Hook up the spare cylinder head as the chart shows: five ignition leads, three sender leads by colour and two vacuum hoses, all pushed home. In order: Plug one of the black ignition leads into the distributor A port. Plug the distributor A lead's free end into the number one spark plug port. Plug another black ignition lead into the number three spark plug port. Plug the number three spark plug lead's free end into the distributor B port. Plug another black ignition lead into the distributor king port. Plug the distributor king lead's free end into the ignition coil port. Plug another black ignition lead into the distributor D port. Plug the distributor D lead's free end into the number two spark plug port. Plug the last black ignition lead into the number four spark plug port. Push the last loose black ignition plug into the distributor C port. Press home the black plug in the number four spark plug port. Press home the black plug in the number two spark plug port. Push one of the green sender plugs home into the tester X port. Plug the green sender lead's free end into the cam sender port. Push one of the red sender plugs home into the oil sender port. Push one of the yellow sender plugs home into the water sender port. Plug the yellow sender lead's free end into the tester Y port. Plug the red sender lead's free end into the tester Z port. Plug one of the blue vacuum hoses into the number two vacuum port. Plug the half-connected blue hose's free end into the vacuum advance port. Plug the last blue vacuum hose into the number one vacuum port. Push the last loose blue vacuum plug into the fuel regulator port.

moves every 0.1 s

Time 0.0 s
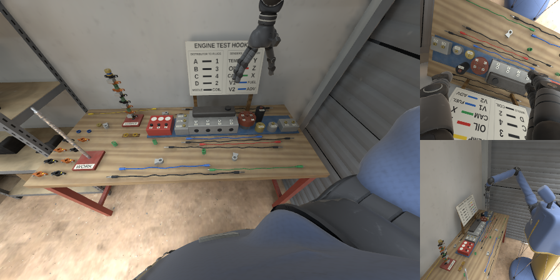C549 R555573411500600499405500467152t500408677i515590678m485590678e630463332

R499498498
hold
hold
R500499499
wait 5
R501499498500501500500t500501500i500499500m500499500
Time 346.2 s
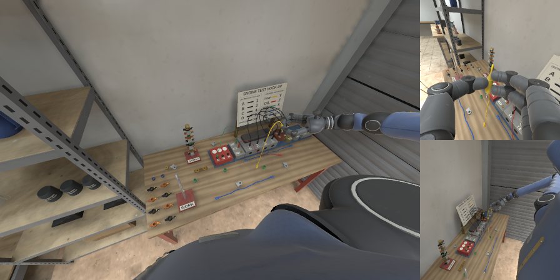C549 R597629384409534525526500596003t500485659i515511661m485512660e694536264

hold
hold
hold
hold
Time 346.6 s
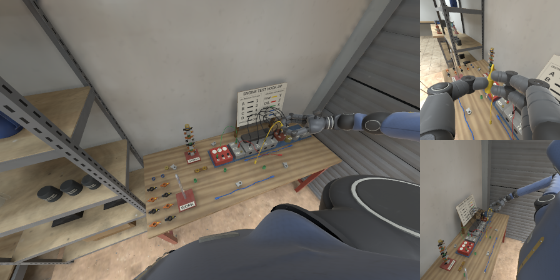C549 R597629384409534525526500596003t500485659i515511661m485512660e694536264

hold
hold
hold
hold
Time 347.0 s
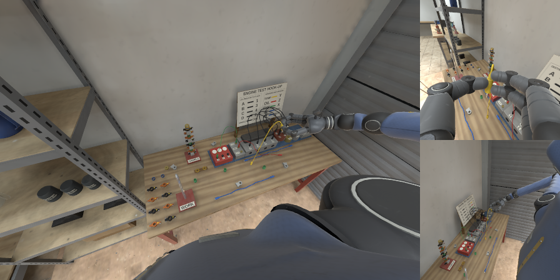C549 R597629384409534525526500596003t500485659i515511661m485512660e694536264

hold
hold
hold
hold
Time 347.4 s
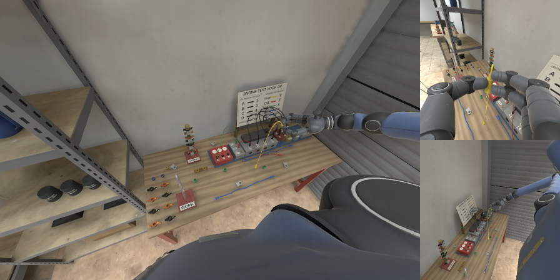C549 R597629384409534525526500596003t500485659i515511661m485512660e694536264

hold
hold
hold
hold
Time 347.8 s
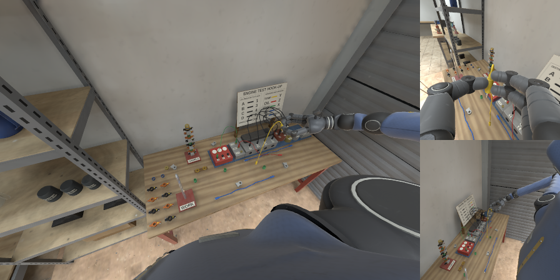C549 R597629384409534525526500596003t500485659i515511661m485512660e694536264

hold
hold
hold
hold
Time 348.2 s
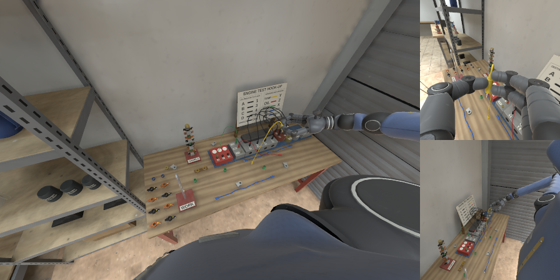C549 R597629384409534525526500596003t500485659i515511661m485512660e694536264

hold
hold
hold
hold
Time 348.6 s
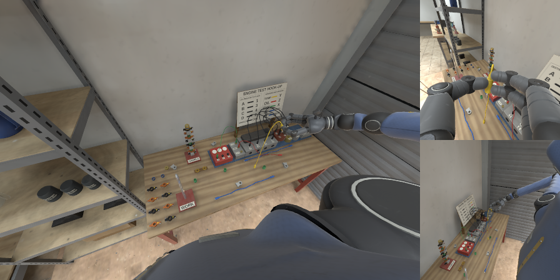C549 R597629384409534525526500596003t500485659i515511661m485512660e694536264

hold
hold
hold
hold
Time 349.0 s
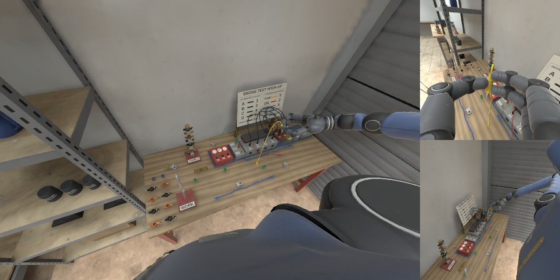C549 R597629384409534525526500596003t500485659i515511661m485512660e694536264

hold
hold
hold
hold
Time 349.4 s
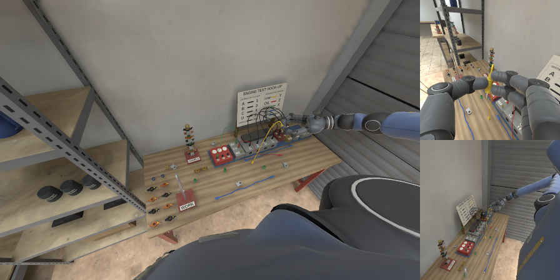C549 R597629384409534525526500596003t500485659i515511661m485512660e694536264

hold
hold
hold
hold
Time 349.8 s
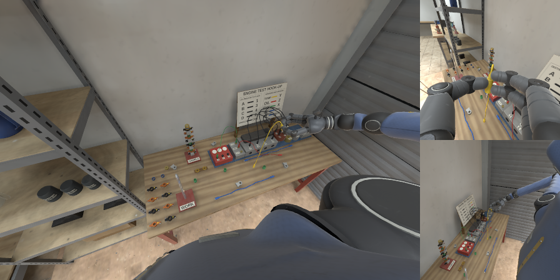C549 R597629384409534525526500596003t500485659i515511661m485512660e694536264

hold
hold
hold
hold
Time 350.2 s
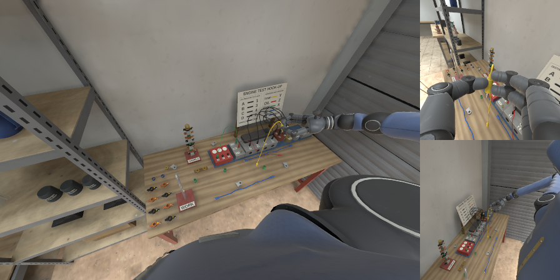C549 R597629384409534525526500596003t500485659i515511661m485512660e694536264

hold
hold
hold
hold
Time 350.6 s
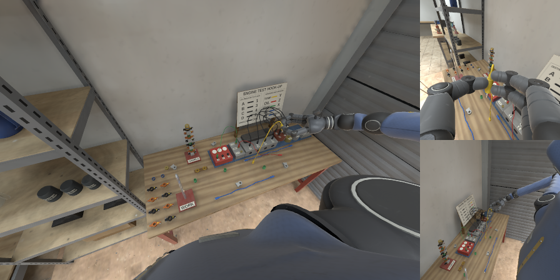C549 R597629384409534525526500596003t500485659i515511661m485512660e694536264

hold
hold
hold
hold
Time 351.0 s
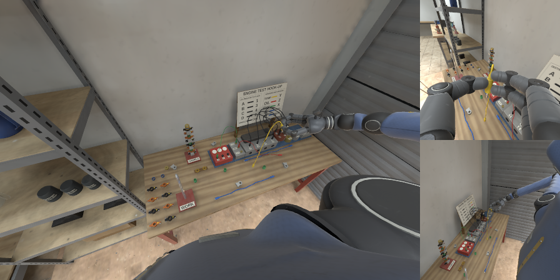C549 R597629384409534525526500596003t500485659i515511661m485512660e694536264

hold
hold
hold
hold
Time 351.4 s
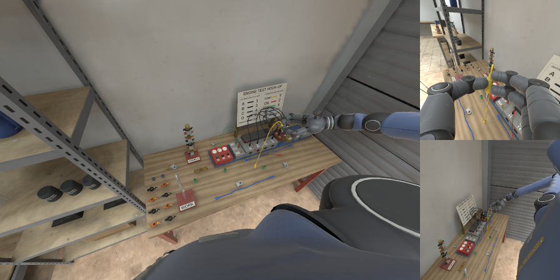C549 R597629384409534525526500596003t500485659i515511661m485512660e694536264

hold
hold
hold
hold
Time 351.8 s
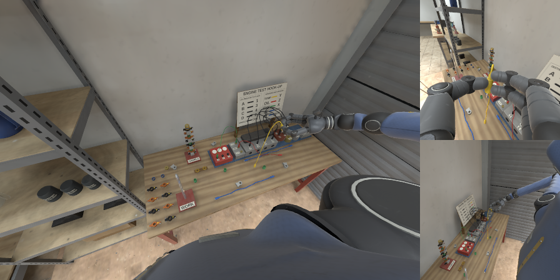C549 R597629384409534525526500596003t500485659i515511661m485512660e694536264

hold
hold
hold
hold
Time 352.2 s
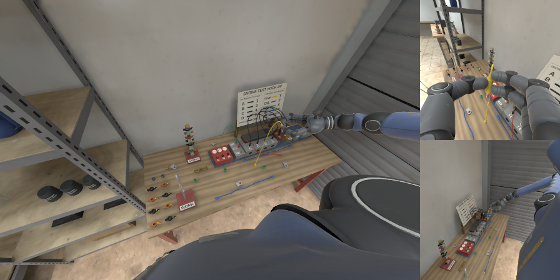C549 R597629384409534525526500596003t500485659i515511661m485512660e694536264

hold
hold
hold
hold
